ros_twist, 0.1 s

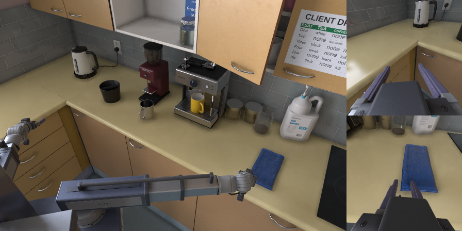R 102 -922 943, 53 -54 -65, -70 -71 2, 34. L 679 170 991, 89 0 -46, 0 -100 0, 80. Camera -498 -420 1906, 75 -15 -65, -20 -98 0

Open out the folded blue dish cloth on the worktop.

right_twist: {linear: {x: 0.016, y: -0.013, z: -0.007}, angular: {x: 0.00, y: 0.00, z: 0.00}}
right_gripper: {position: 0.034}
left_twist: {linear: {x: 0.000, y: 0.000, z: 0.000}, angular: {x: 0.00, y: 0.00, z: 0.00}}
left_gripper: {position: 0.080}
